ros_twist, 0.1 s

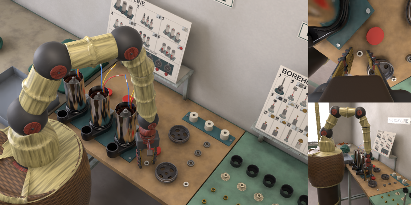R 415 -201 23, 0 0 -100, 74 -68 0, 44. Base. Camera -481 -851 1594, 56 39 -73, 60 -80 4

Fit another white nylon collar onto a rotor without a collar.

twist: {linear: {x: 0.000, y: 0.000, z: 0.000}, angular: {x: 0.00, y: 0.00, z: 0.00}}
gripper: {position: 0.016}
cmd_vel: {linear: {x: 0.000, y: 0.000}, angular: {z: 0.00}}
